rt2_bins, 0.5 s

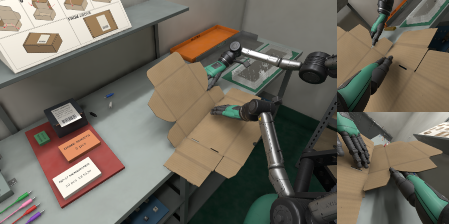R 593 -220 808, 12 27 -95, 42 86 30, 36, tips 64 98 78, 27 144 96, 5 153 102, -18 145 98, -40 123 85. L 408 -81 786, 4 -2 -100, -88 48 -4, 30, tips 55 -104 74, 27 -143 97, 5 -154 102, -18 -145 97, -40 -123 85. Base. Camera 242 603 1470, 43 -61 -67, -83 -55 -3

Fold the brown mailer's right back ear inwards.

0 133 78 114 127 128 128 166 122 132 127 128 128 128 128 128 128 128 128 128 128 128 128 132 129 143 128 128 128 193 128 128 128 128 128 128 128 128 127 128 128 128 128 128 128 128 128 128
